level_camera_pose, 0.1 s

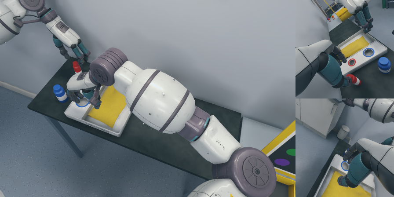R -200 631 391, 1 100 -1, -93 1 38, 58, tips 21 19 153, 30 97 154, 6 97 154. L -292 625 608, 0 100 -1, -92 0 39, 52, tips 22 -22 153, 30 -95 155, 6 -95 154. Base. Camera 777, 4 84 55, 100 -4 0
R450658348501600499407501538058t500500500i500500500m500500500 L427656402500600499408500539052t500500500i500500500m500500500 B500500500

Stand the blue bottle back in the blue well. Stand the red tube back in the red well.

R438659356500600500407500538058 L426657403500600499408500539049i500502500m500501500
